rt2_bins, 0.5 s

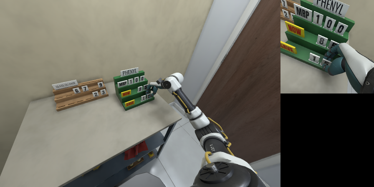R 536 -366 56, 3 35 -94, 100 4 5, 11, tips 15 34 124, 24 60 125, 7 60 125, -10 41 62, -21 39 56. Base. Head -28 35. Camera 119 -47 513, 66 -38 -65, -47 -88 5

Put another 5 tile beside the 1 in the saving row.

0 117 127 169 128 128 128 209 128 127 128 128 129 128 128 129 128 128 128 130 128 128 130 128 128 128 128 128
